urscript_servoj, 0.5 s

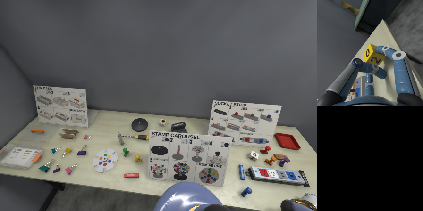R joints 98 71 28 108 -4 -67 152, 232 -614 74, 23 -93 -27, -9 26 -96, 40, tips 0 28 102, 25 11 149, -26 12 149. Torso joints 592. Base. Camera 22 160 822, 72 8 -68, 11 -99 0
servoj([1.7155, 1.2460, 0.4894, 1.8817, -0.0741, -1.1761, 2.6443])
rq_move(182)
set_thumb([0.000, 0.028, 0.102])
set_index([0.025, 0.011, 0.149])
set_middle([-0.026, 0.012, 0.149])
set_torso([0.592])
set_base([0.000, 0.000, 0.0000])

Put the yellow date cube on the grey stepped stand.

servoj([1.7221, 0.7700, 0.5400, 2.1448, 0.0463, -0.8320, 2.5020])
rq_move(209)
set_index([0.014, 0.010, 0.146])
set_middle([-0.015, 0.011, 0.146])
